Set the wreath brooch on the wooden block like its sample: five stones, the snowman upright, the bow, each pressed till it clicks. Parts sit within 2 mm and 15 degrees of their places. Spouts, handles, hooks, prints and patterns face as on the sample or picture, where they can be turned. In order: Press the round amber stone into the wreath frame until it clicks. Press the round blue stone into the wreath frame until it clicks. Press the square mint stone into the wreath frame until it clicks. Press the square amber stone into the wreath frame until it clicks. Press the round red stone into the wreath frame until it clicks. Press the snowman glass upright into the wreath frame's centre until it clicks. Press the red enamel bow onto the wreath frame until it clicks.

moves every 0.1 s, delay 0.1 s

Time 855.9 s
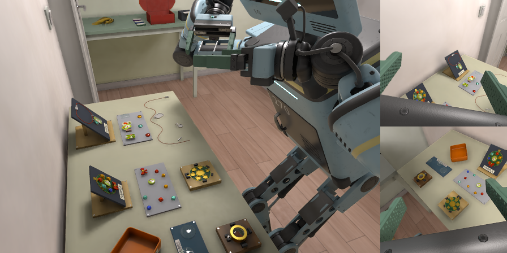C535 R514569445480553418403502525110e497598532 L510549380414515548551520584110e590581296

hold
R500497500 L500497500
R501490500e503488506 L501490500e496496502
R501482500500500501500e507478510 L502481500500500501500e495490503
R501475501e508472510 L502474501e496483503
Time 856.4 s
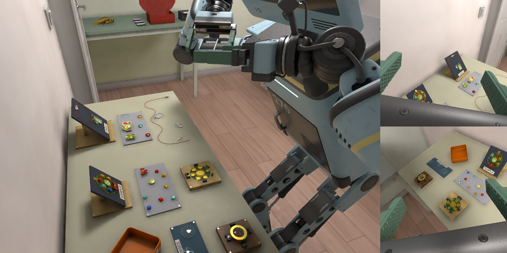C535 R515563445479553418403501525110e498592534 L511543380414514549551520584110e588579296

R501472501e506470507 L501472501e496479504
R501472500500500500500e506471505 L501472500e497478504
R501475500e507474505 L500475500e500479503
R500477500e509476506 L500477500e502479503
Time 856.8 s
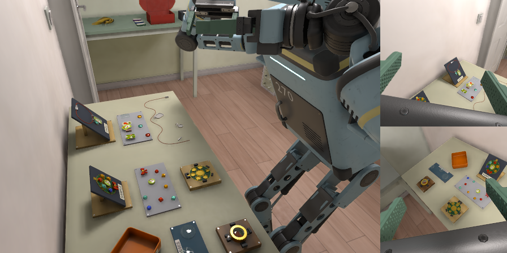C535 R515552445479553417403501525110e501579537 L511532380414515549551520584110e587569298

R499480500e510478508 L499479500e504480503
R498486500e512483509 L498486499e507483502
R498495499500500499500e511492508 L497496499500500499500e506491502
R498501499 L497502499
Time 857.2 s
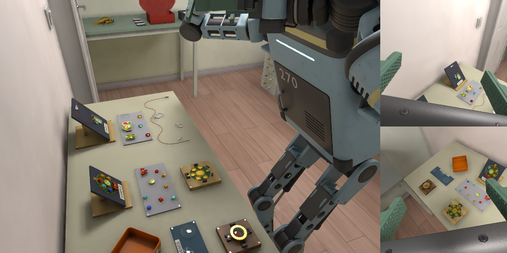C535 R515545445479553417403501525110e505572540 L511526380414515548551520584110e590562299

hold
hold
hold
hold
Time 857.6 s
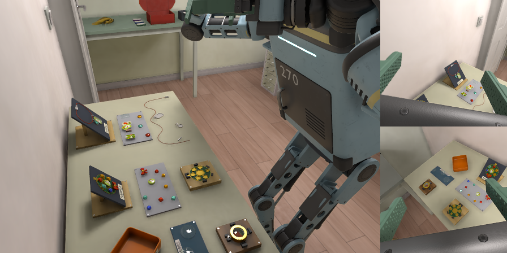C535 R514546444480553418403502525110e506573540 L510527379414515548551520584110e590563299

L499500500500500499500
L494506500501499497500
L487516501502497494500
L478528501504495490500
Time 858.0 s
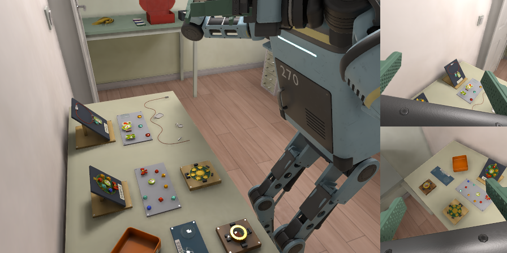C535 R514546444480553418403502525110e506573540 L508530380414519547550516585110e588564300

L470540501505493486500
L466553503505491483500e478510510
L464564506505489481500e474513513
L466573509504487480500e471516517
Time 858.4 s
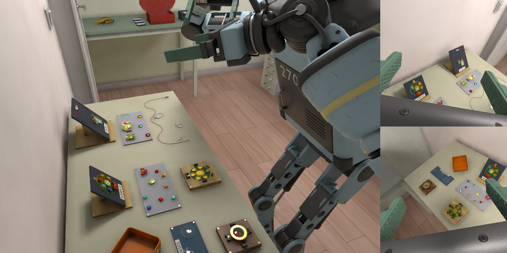C535 R514546444480553418403502525110e506573540 L494552381415536538540498592110e578569304

L470581511503485479500e470519520
L476584512501483481500e470519522
L482587514499483483500e471521524
L490584515497484485500e473521526
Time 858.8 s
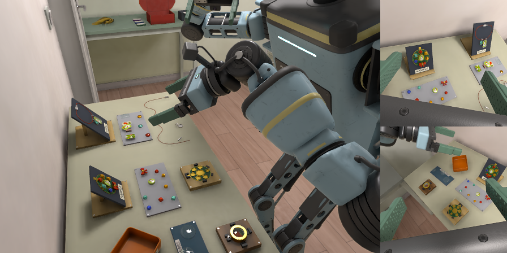C535 R514546444480553418403502525110e505573540 L483588386422559519515488598110e565578313

L497577515496484488500e476520527
L502569514495485492500e479519527
L505559513495487495500e483518525
L507549512495490497500e486515522
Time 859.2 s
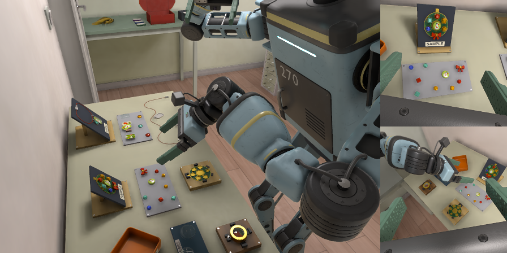C535 R514546445480553418403502525110e505573540 L483619393428570499492494600110e556586324

L507538510495492499500e489512519
L506527507496494500500e492509515
L505518505498496500500e496506510
L503509503499498500500
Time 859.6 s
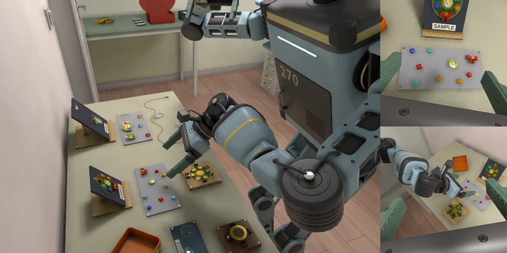C535 R514546445480553418403502525110e506573540 L486632396429570488483500599110e553591331

L501502501
hold
hold
hold
L499506500500502500460
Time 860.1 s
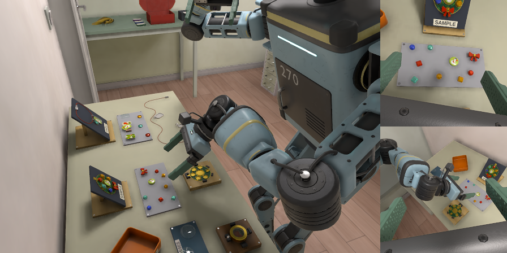C535 R514546444480553417403502525110e506573540 L486632396429570487482500598110e553591331

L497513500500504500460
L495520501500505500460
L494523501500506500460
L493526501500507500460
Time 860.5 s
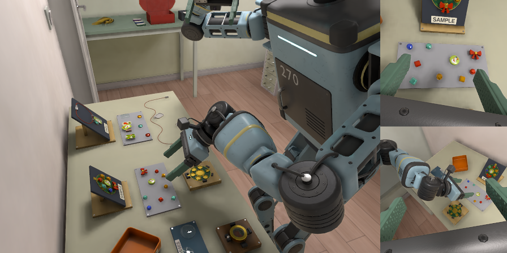C535 R514546444480553418403502525110e506573540 L484640397429570492489500599066e554593331

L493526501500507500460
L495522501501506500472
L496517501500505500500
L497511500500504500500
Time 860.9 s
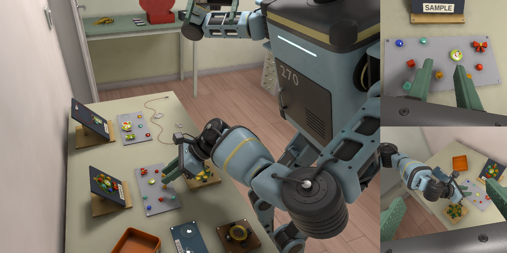C535 R514546444480553418403502525110e506573540 L482650397428570499498500600023e556596330

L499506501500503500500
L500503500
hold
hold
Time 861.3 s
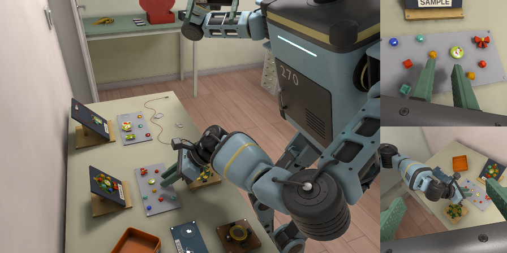C535 R514546444480553417403502525110e506573540 L481652397428570501501500600023e557597330

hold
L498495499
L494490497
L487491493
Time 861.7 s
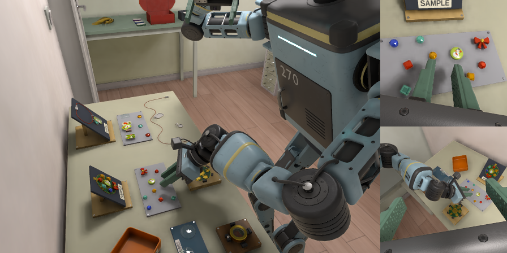C535 R514546444480553417403502525110e506573540 L480650397428570501501500600023e556595330

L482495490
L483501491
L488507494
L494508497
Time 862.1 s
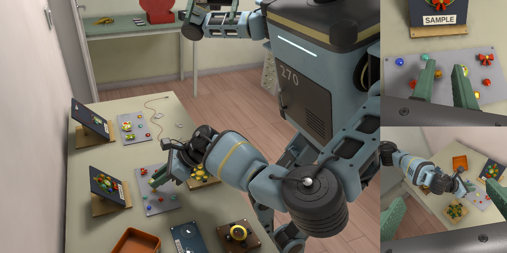C535 R514546444480553417403502525110e506573540 L473650393428570501501500600023e555594330

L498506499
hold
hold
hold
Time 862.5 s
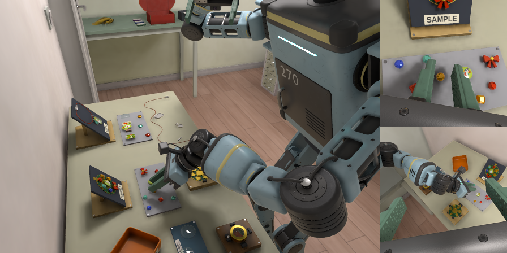C535 R514546444480553417403502525110e506573540 L473651393428570501501500600023e555595331

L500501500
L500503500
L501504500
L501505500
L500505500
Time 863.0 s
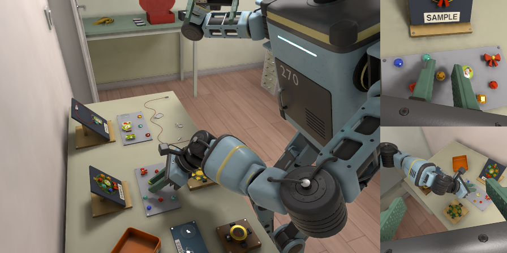C535 R514546444480553417403502525110e506573540 L473653393428570501501500600023e555595331

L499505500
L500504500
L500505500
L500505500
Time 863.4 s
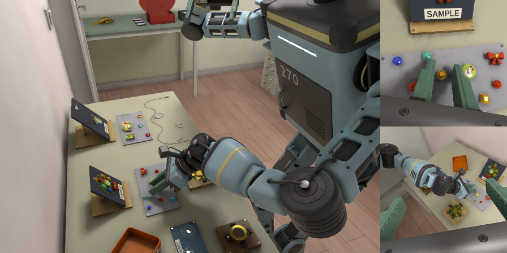C535 R514546444480553417403502525110e506573540 L473655393428570501501500600023e556596331

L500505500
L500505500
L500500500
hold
